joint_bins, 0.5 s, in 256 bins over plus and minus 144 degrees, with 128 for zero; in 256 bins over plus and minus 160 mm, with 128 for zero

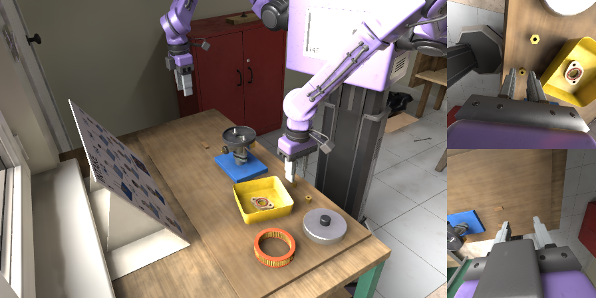R joints 167 44 -3 119 -37 -65 56, 418 -365 193, 0 0 -100, -27 -96 0, 50. L joints 123 10 34 113 103 43 138, 408 85 55, 0 0 -100, 96 -26 0, 26. Torso joints 761. Base. Camera 1010 465 606, -56 -62 -55, -71 70 -6

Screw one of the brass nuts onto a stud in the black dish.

128 128 128 128 128 128 128 134 125 127 127 126 127 126 129 70 128 128 128 128
